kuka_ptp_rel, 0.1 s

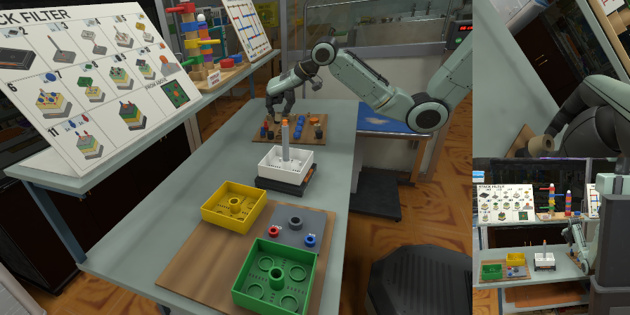R joints -12 20 110 -10 -84 -15, 688 90 142, 21 -26 -94, 94 32 12, 9, tips 19 35 149, 21 73 150, 8 53 76, -14 51 68. Torso joints 676. Base. Camera 316 914 494, 50 -70 -50, -85 -52 -12

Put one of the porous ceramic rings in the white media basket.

PTP_REL {A1 -1.78, A2 0.02, A3 2.31, A4 0.27, A5 -1.83, A6 -0.48}
GRIP(0.0)
